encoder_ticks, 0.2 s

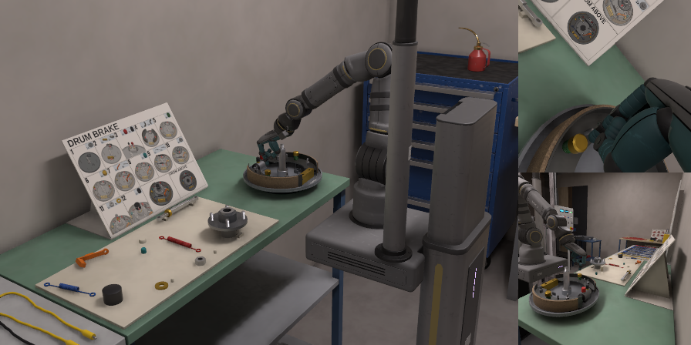R joints 94 16 85 128 -19 16 -2, 459 -57 967, 0 0 -100, 100 6 0, 0, tips 18 37 68, 15 40 104, 5 37 63. Torso joints 547. Base. Camera -597 1422 1689, 55 -74 -38, -81 -58 -3
3123,2230,3013,3502,1829,2225,2030,0,18,37,68,15,40,104,5,37,63,547,0,0,2048

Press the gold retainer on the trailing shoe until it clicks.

3133,2258,3009,3466,1821,2261,2007,0,18,37,67,15,39,104,5,36,63,547,0,0,2048
